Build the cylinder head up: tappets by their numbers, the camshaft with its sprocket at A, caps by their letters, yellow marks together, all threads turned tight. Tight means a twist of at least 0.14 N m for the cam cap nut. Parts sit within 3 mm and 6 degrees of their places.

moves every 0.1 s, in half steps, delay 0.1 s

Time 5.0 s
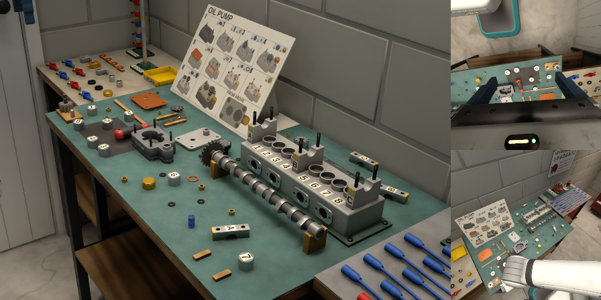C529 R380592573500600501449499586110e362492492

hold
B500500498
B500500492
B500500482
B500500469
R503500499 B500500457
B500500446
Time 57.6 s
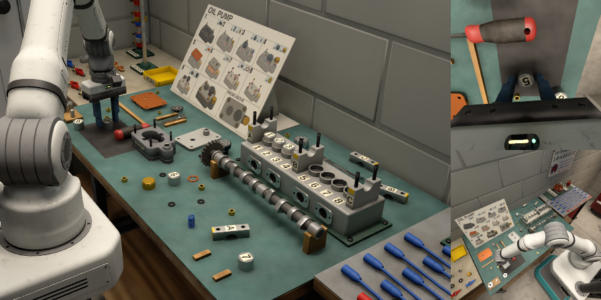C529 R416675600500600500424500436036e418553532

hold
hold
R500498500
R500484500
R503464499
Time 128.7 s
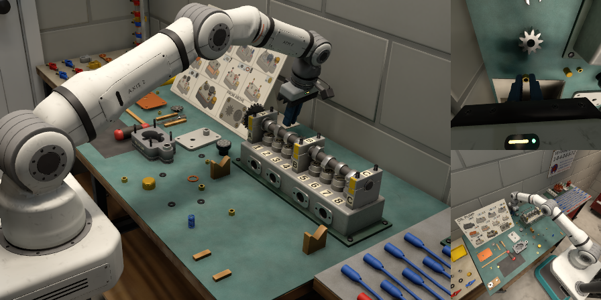C529 R542668591482597519427500431012e488581518

R498418420500508500500
R497430402500508500500
R496444385500510500500
R496454377499510502500
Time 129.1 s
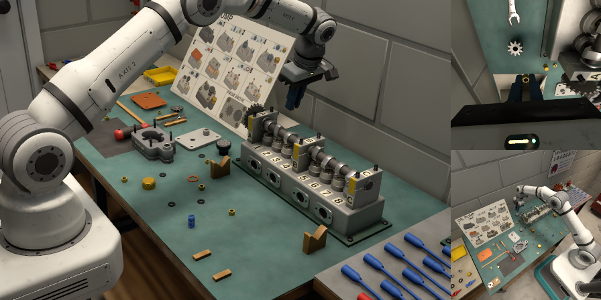C529 R542648575484597520424501435012e484561507

R498458373499510502500
R498458373499510502500
R495460374500512500500
R497462375500512500500
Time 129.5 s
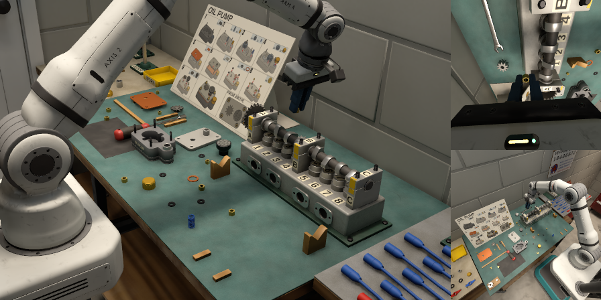C529 R542639549485596522419501442012e479544491

R498464377498510499500
R499472389497510501500
R498496425
R499520463
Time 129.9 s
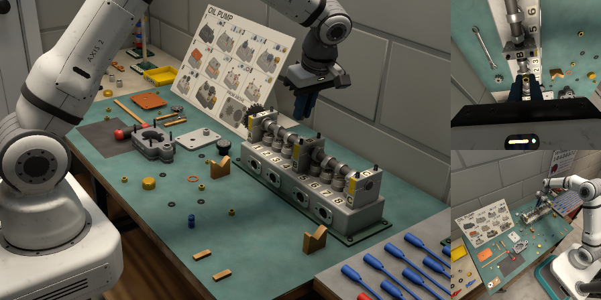C529 R542632524487596523414501448012e473534477

R500522491500500500500
hold
R500500500
hold
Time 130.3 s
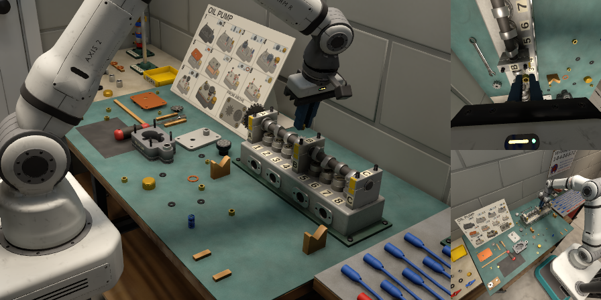C529 R541634520487596523414501449012e473534475

hold
hold
R501510498
R502520496499500502500
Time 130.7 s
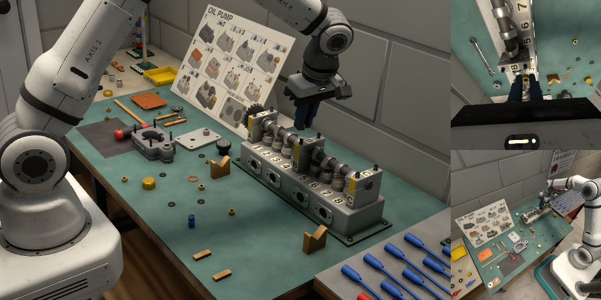C529 R542635520487596523414501449012e473534475

R502526496
R503522499
R500520500
R500518500
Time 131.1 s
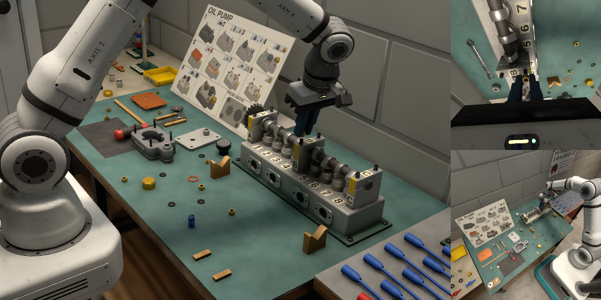C529 R542639519486596523414500449012e475536476

R500514500
R500512500
hold
hold
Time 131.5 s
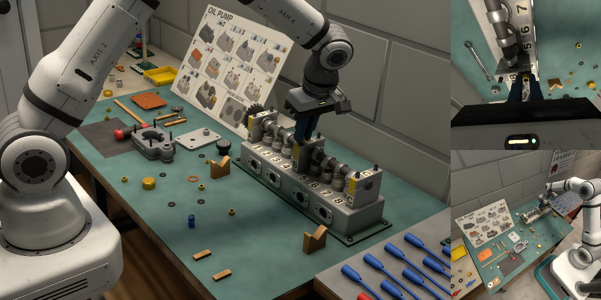C529 R542642519486596523414500449012e476537476

R500504500498500499512
hold
hold
hold
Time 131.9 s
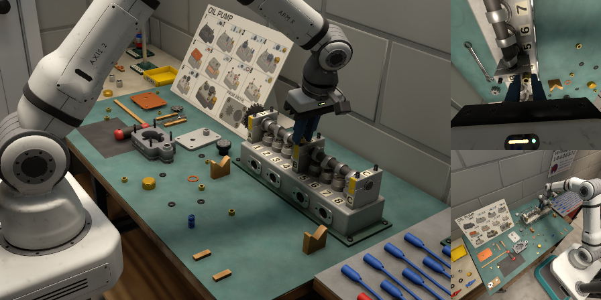C529 R542643519487597522414500449024e476537476

R500498500498500499500
R500500500488500492500
R501500498476500485500
R498498499471500483500
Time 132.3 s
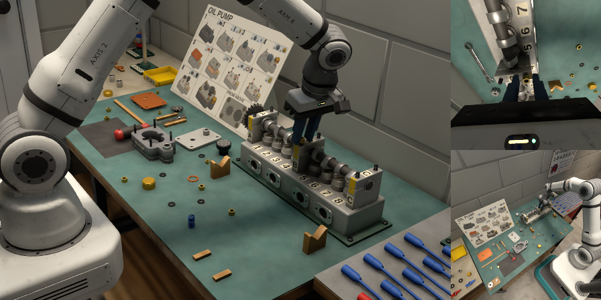C529 R542643519489597519414500449024e476537477

R501496498471492483500
R503498499482460486500
R502498501495426493500
R501500498500408500500
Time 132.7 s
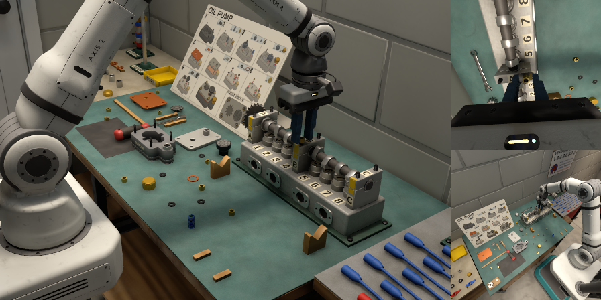C529 R542643519500600501420500440024e472535481

R499500497500404500500
R500500500500402500500
R499500502500408500500
R500500500500442500500
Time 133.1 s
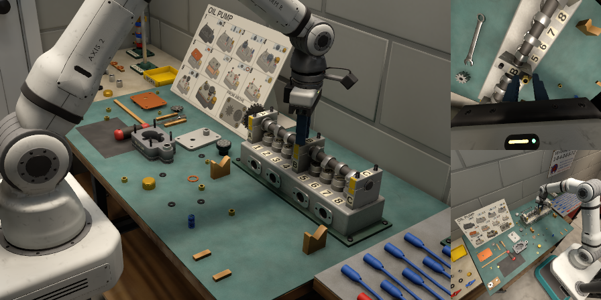C529 R542643519500600501475501403024e472535481

R500500500500478500500
hold
hold
R499502502500500500500
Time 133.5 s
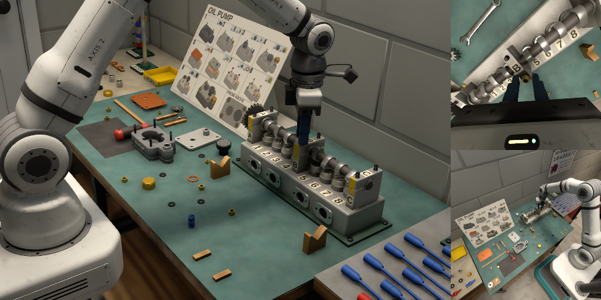C529 R542643519500600501501501400024e472535481

R497502501500500500482
hold
hold
hold
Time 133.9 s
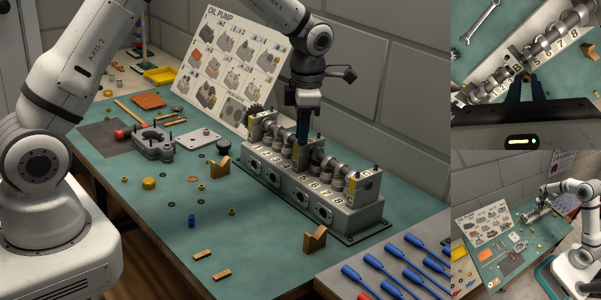C529 R542643519500600501501501400013e472535481

hold
hold
R500500500500508500500
R500502500500548500500
R500504500500592500500
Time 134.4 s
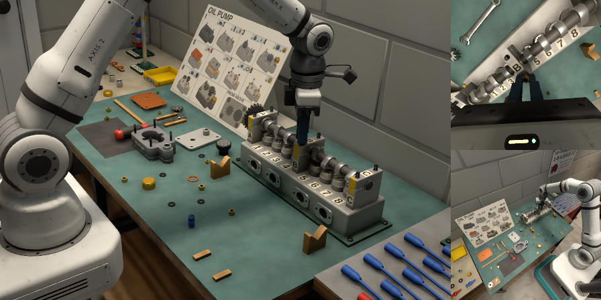C529 R542643519500600501499501400012e472535482

R500504500500616500500
R500504500500622500500
R500504500500622500500
R500502500500622500500
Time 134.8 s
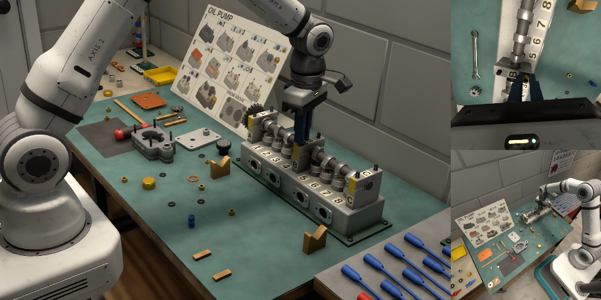C529 R542643519500600501432501427012e472535481

R500502500500622500500
R500502500500622500500
R500502500500622500500
R500502500500622500500
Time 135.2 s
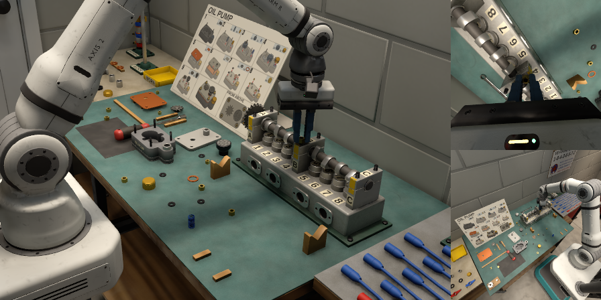C529 R542643519500600501400500505012e472535481

R500502500500622500500
R500502500500624500500
R500502500500624500500
R500502500500622500500
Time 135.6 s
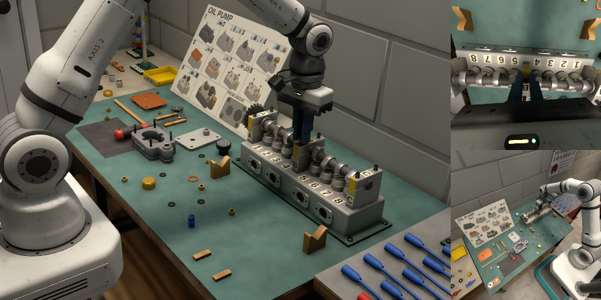C529 R542643519500600501431500572012e472535481

R500502500500622500500
R500500500500622500500
R500500500502622501500
R500500500502622501500
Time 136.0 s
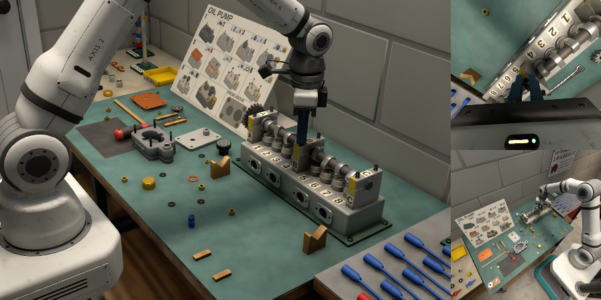C529 R542643519500600501523499597012e472535482

R500500500500622500500
R500500500500622500500
R500500500500622500500
R500500500500622500500
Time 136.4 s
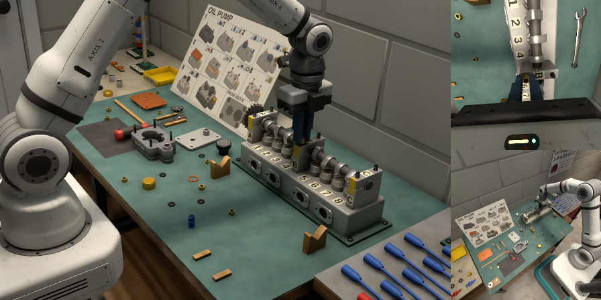C529 R542643519500600501589499546012e472535481

R500500500500622500500
R500500500500614500500
R500500500500574500500
R500500500500530500500
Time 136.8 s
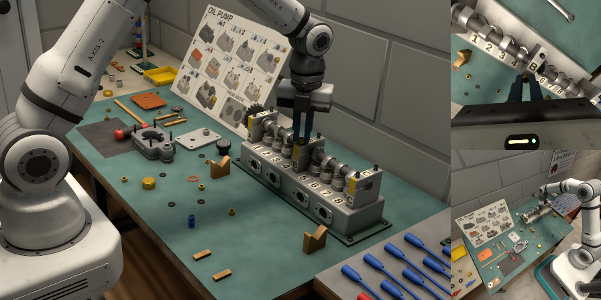C529 R542643519500600501593500463012e472535482

hold
hold
R500500500500500500510
R500500500500500500508
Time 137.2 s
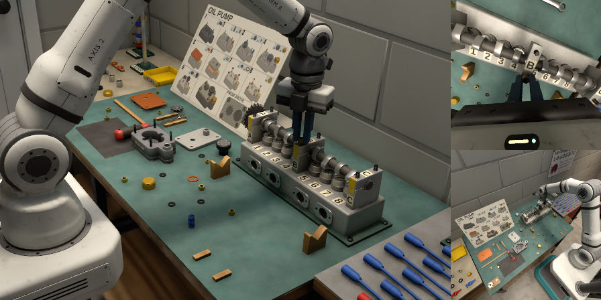C529 R542643519500600501587500451012e472535482

hold
hold
R500498500500492500500
R500498500502452501500
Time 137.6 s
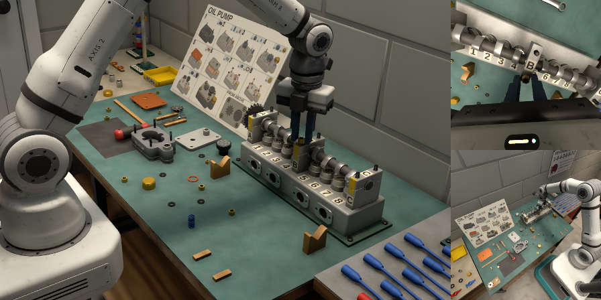C529 R542643519500600501587500451020e472535482

R500500500501406503500
R501500498499382502500
R500500500500378500500
R498500499500378500500
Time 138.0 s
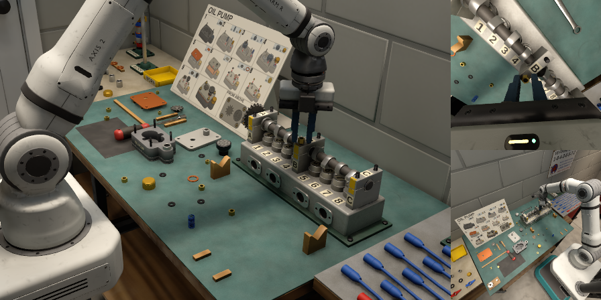C529 R542643519499600501600501503020e472536482

R498500499500378500500
R500500500500378500500
R500500500501378503500
R500498500499378502500
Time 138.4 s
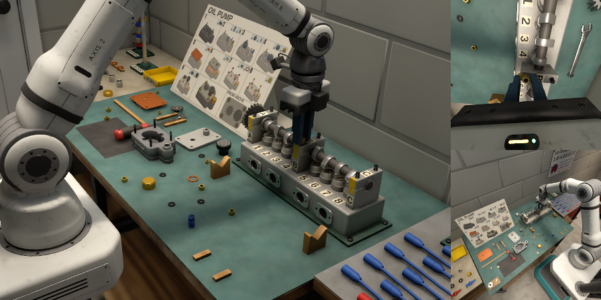C529 R542643519500600500570500572020e472536482

R500500500500378500500
R500500500500378500500
R501500498500378500500
R501498498500378500500
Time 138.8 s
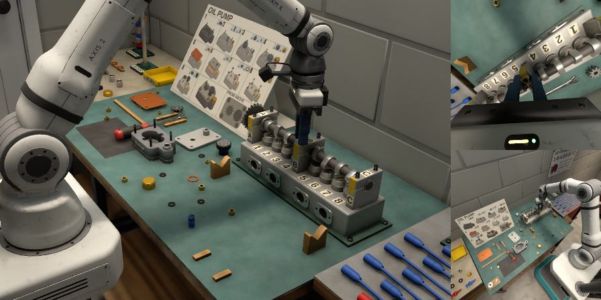C529 R542643519500600500490500600020e472536482

R500498500500378500500
R500500500499378502500
R500500500499378502500
R500500500500378500500
